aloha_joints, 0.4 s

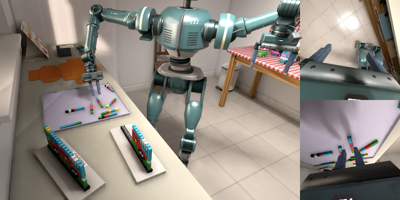R joints 45 101 -89 113 -65 25 119, 313 -415 58, 36 37 -86, -74 68 -2, 24. L joints -1 116 14 112 119 -91 26, 348 391 362, 0 0 -100, 0 -100 0, 110. Torso joints 389. Base. Camera 1187 164 628, -82 -24 -51, -31 95 4
[-0.011, 2.019, 0.241, 1.959, 2.070, -1.595, 0.453, 1.00, 0.789, 1.757, -1.546, 1.977, -1.137, 0.429, 2.082, 0.22, 0.389, 0.000, 0.000, 0.000]

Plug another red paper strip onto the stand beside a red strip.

[-0.011, 2.019, 0.241, 1.959, 2.069, -1.595, 0.453, 1.00, 0.764, 1.733, -1.558, 1.964, -1.157, 0.394, 2.114, 0.22, 0.389, 0.000, 0.000, 0.000]
